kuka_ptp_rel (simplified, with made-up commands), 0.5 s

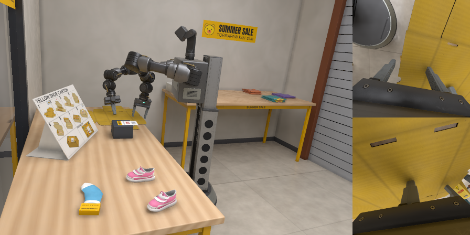R joints 85 15 -100 73 -64 25 45, 546 -48 18, -25 42 -87, -95 -30 12, 0. L joints 100 -14 -115 115 -69 -9 141, 371 -18 16, 18 4 -98, 95 24 19, 80. Torso joints 653. Base. Camera 420 1877 550, -16 -95 -27, -99 14 9

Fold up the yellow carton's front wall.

R: PTP_REL {A1 -0.06, A2 -0.05, A3 -0.08, A4 -0.25, A5 0.01, A6 0.10, A7 -0.18}
R: GRIP(0.1)
L: PTP_REL {A1 -0.11, A2 0.13, A3 -0.09, A4 -0.28, A5 0.08, A6 0.00, A7 -0.40}
